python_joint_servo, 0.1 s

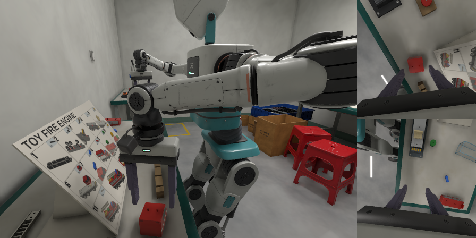R joints 81 70 -63 117 -84 107 -43, 380 -330 203, 0 0 -100, 100 0 0, 63. L joints 104 86 -115 120 -95 80 -73, 347 400 73, 0 0 -100, 95 -30 0, 84. Torso joints 357. Base. Camera 339 745 395, -16 -94 -30, -98 17 -1
right.servo_j([1.407, 1.223, -1.103, 2.050, -1.474, 1.876, -0.744])
right.gripper.move(0.063)
left.servo_j([1.822, 1.502, -2.002, 2.096, -1.652, 1.404, -1.281])
left.gripper.move(0.084)
torso.move(0.357)
base.move(0.000, 0.000, 0.000)

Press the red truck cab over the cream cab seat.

right.servo_j([1.407, 1.221, -1.104, 2.051, -1.475, 1.877, -0.743])
